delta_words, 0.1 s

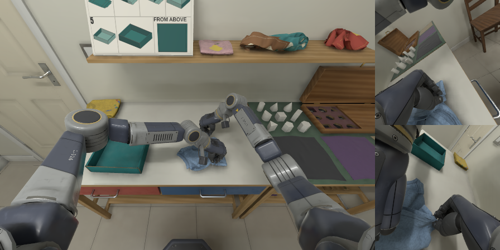R 101 584 497, 7 100 -3, -96 8 28, 0, tips 14 39 124, 20 52 126, 3 46 125, -13 46 122, -28 49 109. L 126 596 349, 2 100 0, -99 2 -15, 0, tips 13 -38 125, 18 -52 126, 3 -51 125, -13 -47 121, -27 -49 110. Base. Head 0 46. Camera 1445, 0 72 69, 100 0 0

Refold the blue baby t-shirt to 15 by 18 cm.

R right 0t504520492i500487495m501495497r500501500l500500500 L left 3 down 11 near 1 cw 1t505475489i501515494m501505497r500500500l500500500 B500500500 E500499
